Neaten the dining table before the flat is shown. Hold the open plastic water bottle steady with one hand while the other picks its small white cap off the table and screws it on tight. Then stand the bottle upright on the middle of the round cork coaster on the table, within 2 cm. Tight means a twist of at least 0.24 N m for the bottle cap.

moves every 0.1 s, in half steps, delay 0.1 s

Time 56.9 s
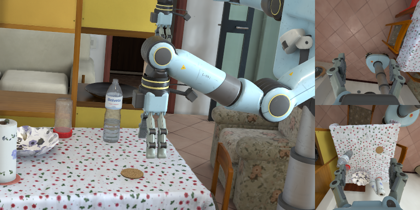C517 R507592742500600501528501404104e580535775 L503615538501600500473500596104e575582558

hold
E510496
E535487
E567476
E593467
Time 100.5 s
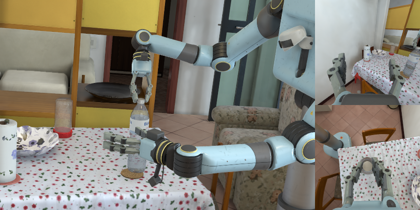C517 R494632704508585447401500484027e568594742 L484626585422500563563500578104e604612569

hold
hold
hold
R500494500
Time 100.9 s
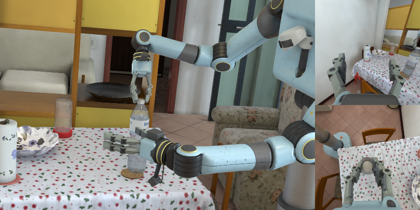C517 R494632704508585447401500484027e568595741 L484626585422500563563499578104e604612569

hold
hold
hold
R500496500
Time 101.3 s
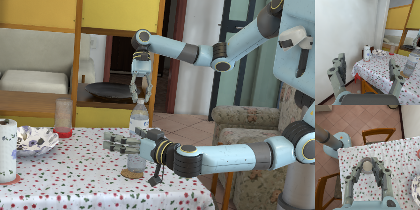C517 R494632704508585447401500484027e568594741 L484626585422500563563499578104e604612569

R498498501501498502500
R496502501
R496506501501500502500
R498506501
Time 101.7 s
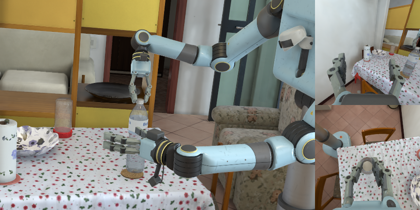C517 R493633704508585448401499484027e568595741 L484626585422500563563499578104e604612569

R501502502501500502500
R501500502
R501500502
R502500499
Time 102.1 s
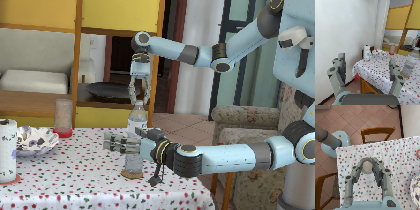C517 R492634704507585448401498484027e568595741 L484626585422500563563500578104e604612569

R502500499
R502500499
R500500500
R500500500
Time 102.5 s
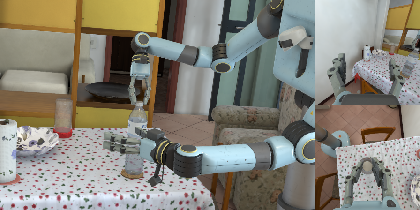C517 R493635704507585448401498484027e568595740 L484626585422500563563500578104e604612569

R500502500
R500504500
R501506502
R500500500
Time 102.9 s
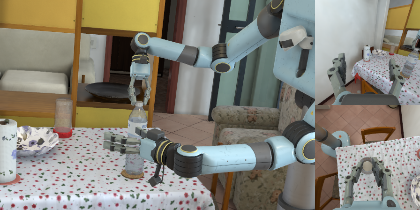C517 R492635704507585448401498484027e568595740 L484626585422500563563500578104e604612569

hold
R502500499
hold
hold
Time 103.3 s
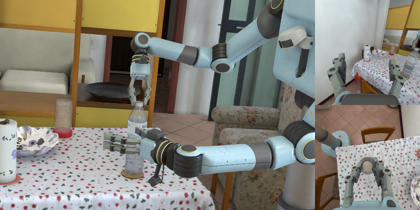C517 R493635704507585448401498484027e568595740 L484626585422500563563499578104e604612569

hold
hold
R500500500500500500540
R500500500500500500540
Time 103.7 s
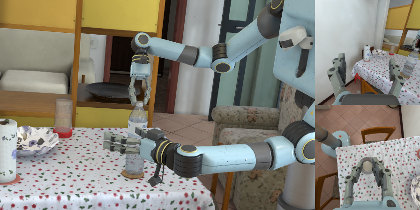C517 R493635704507585448401498484027e568595740 L484626585422500563563500578104e604612569

R500500500500500500540
R500498500501500502533
hold
hold
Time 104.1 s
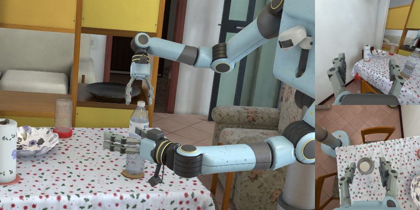C517 R492635704507585448401498484070e568595740 L484626585422500563563499578104e604612569

hold
hold
R501496502
R500486506
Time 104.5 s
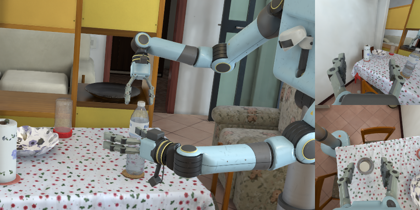C517 R493635704507585448401498484070e568595740 L484626585422500563563499578104e604612569

R499472511
R498456515
R497444521
R498442523
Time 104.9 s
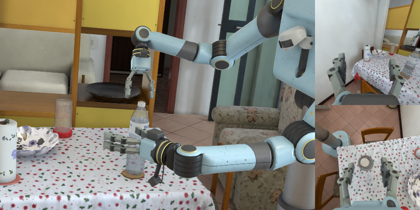C517 R492628707507585448401498484071e567593743 L484626585422500563563499578104e604612569

R497446521
R498458515498500499500
R499472511
R502486506
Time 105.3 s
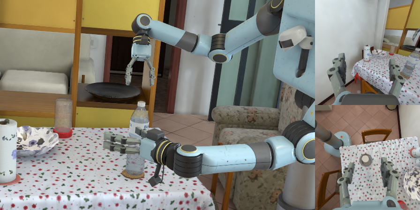C517 R492618711507585448401498484070e566587747 L484626585422500563563499578104e604612569

hold
hold
hold
hold
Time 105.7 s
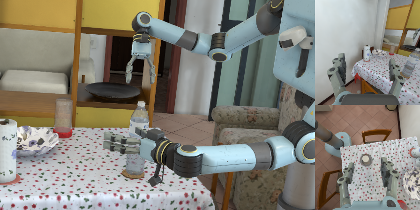C517 R492617711507585447401498484070e566586748 L484626585422500563563500578104e604612569

hold
R500502500
hold
hold
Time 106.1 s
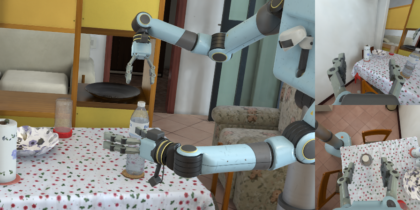C517 R492617711507585447401498484070e566587748 L484626585422500563563500578104e604612569

hold
hold
hold
hold
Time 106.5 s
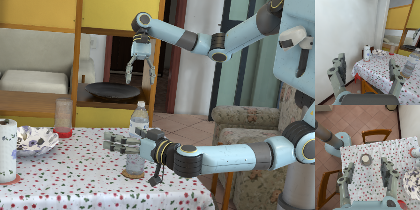C517 R492617711507585447401498484070e566587748 L484626585422500563563500578104e604612569

hold
hold
hold
hold
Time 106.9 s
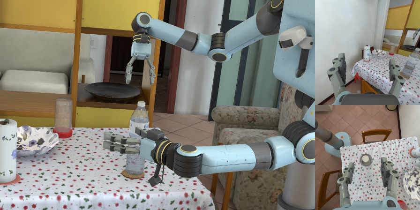C517 R492617711507585447401498484070e566587748 L484626585422500563563499578104e604612569

hold
hold
hold
hold
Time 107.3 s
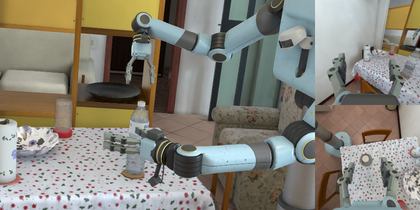C517 R492617711507585447401498484070e566587748 L484626585422500563563500578104e604612569

hold
hold
hold
hold
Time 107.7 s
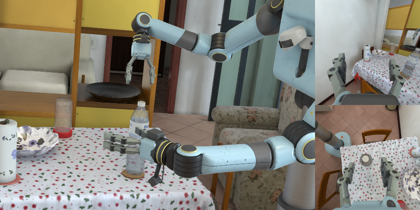C517 R492617711507585447401498484070e566587748 L484626585422500563563500578104e604612569

done
